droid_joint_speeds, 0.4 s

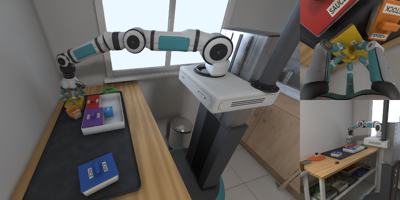R joints 21 80 31 0 59 -25, 801 -281 959, 17 -6 -98, 98 7 16, 53, tips 0 -35 146, 32 -10 147, 20 28 146, -20 28 146, -33 -11 146. Torso joints 826. Base. Camera 476 544 1428, -18 -82 -55, -98 21 1

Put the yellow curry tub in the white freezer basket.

[0.00, 0.02, -0.02, 0.00, 0.00, 0.00, 0.71, 0.000, -0.010, 0.000, -0.014, 0.005, 0.000, -0.004, -0.009, 0.000, 0.009, -0.012, 0.000, 0.010, 0.003, 0.000, 0.000, 0.000, 0.000, 0.000]
